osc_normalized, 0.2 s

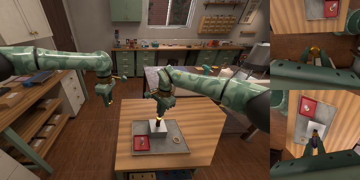R 563 6 177, -1 1 -100, 67 74 0, 14. L 515 268 226, -1 -1 -100, -100 -5 1, 35. Base. Camera 149 25 580, 80 23 -56, 28 -96 0

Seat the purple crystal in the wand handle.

[0.003, 0.002, -0.018, 0.000, 0.000, 0.000, 0.83, 0.000, 0.000, 0.000, 0.000, 0.000, 0.000, 1.00, 0.000, 0.000, 0.000]
